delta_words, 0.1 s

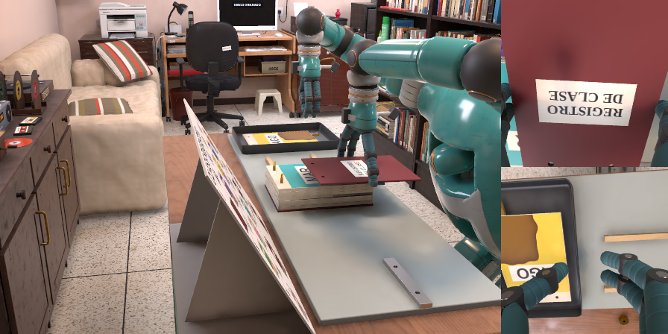R 156 348 1419, 1 100 1, 18 1 -98, 35, tips 0 -27 146, 12 26 146, -12 26 147. L 231 390 1068, 0 100 0, 17 0 -99, 126, tips 0 85 140, 12 -83 142, -12 -83 141. Base. Camera 488, 0 34 94, 100 0 0

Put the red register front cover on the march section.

R right 0 tipaway 0t500500500i500500500m500500500 L left 8 up 2 away 46 cw 1t500493503i500505502m500505502
